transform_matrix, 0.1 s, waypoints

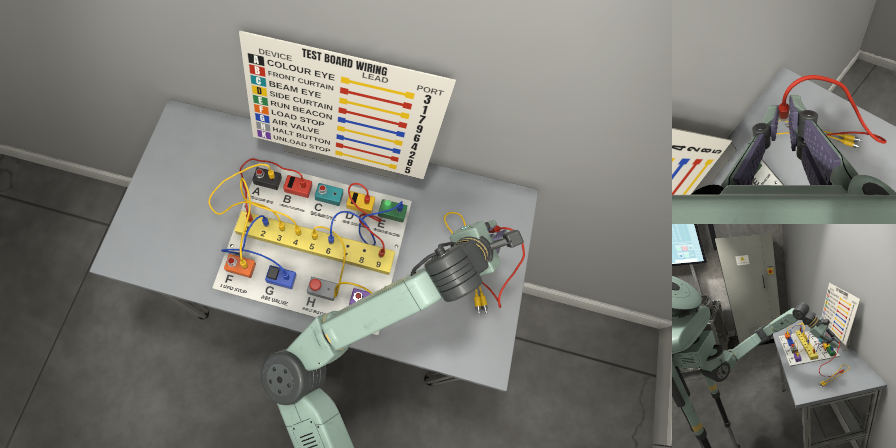R 856 40 1083, 68 -24 -69, -61 -71 -35, 13. Base. Camera 437 179 2020, 31 15 -94, 42 -91 -1
matrix: 0.412 -0.608 0.679 0.856 -0.659 -0.713 -0.239 0.040 0.630 -0.349 -0.694 1.083; gripper: 0.013
base: 0.000 0.000 0.000

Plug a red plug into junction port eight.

matrix: 0.544 -0.447 0.710 0.820 -0.282 -0.894 -0.347 0.052 0.791 -0.011 -0.612 1.151; gripper: 0.008
